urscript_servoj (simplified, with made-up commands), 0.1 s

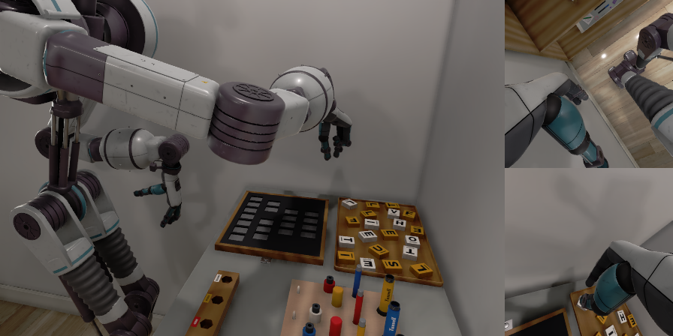R joints 86 9 -85 89 50 -62 42, 674 271 1001, 0 1 -100, 74 68 0, 7, tips 22 39 153, 24 78 155, 8 55 93. L joints -31 6 0 140 0 -110 0, 63 234 767, -77 10 -62, -63 -2 78, 119, tips 21 14 152, 30 -130 154, 6 -130 154. Torso joints 542. Base. Camera 596 -846 1374, -15 92 -36, 99 16 1
right: servoj([1.5084, 0.1629, -1.4910, 1.5612, 0.8703, -1.0851, 0.7401])
right: rq_move(240)
right: set_thumb([0.022, 0.039, 0.153])
right: set_index([0.024, 0.078, 0.155])
right: set_middle([0.008, 0.055, 0.093])
left: servoj([-0.5478, 0.1100, 0.0009, 2.4484, 0.0045, -1.9199, 0.0086])
left: rq_move(0)
left: set_thumb([0.021, 0.014, 0.152])
left: set_index([0.030, -0.130, 0.154])
left: set_middle([0.006, -0.130, 0.154])
set_torso([0.542])
set_base([0.000, 0.000, 0.0000])

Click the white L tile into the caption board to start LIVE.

right: servoj([1.5089, 0.1665, -1.4905, 1.5685, 0.8684, -1.0872, 0.7434])
right: set_thumb([0.022, 0.038, 0.153])
left: servoj([-0.5513, 0.1092, -0.0021, 2.4509, 0.0007, -1.9174, 0.0101])
left: set_thumb([0.021, 0.013, 0.152])
set_base([0.025, 0.022, -0.0341])
